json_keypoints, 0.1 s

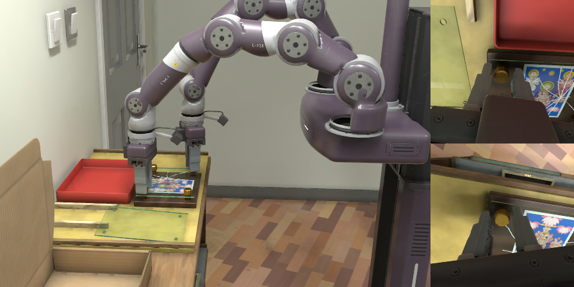R 448 -79 61, -1 0 -100, -34 94 0, 31. L 563 84 61, -1 1 -100, -14 -99 -1, 31. Base. Camera 338 1366 613, 3 -95 -32, -100 -4 1
{"right": {"points": [449.4, -78.5, 181.2, 457.0, -102.4, 61.2, 439.6, -54.9, 61.3]}, "left": {"points": [563.4, 83.2, 180.9, 559.1, 58.9, 60.8, 566.2, 109.0, 61.0]}, "base": [0.0, 0.0, 0.000]}

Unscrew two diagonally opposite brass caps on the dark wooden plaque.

{"right": {"points": [449.7, -78.0, 181.3, 445.1, -103.7, 61.5, 451.5, -53.6, 61.1]}, "left": {"points": [563.4, 84.2, 181.0, 548.1, 63.6, 61.1, 577.5, 104.7, 60.9]}}
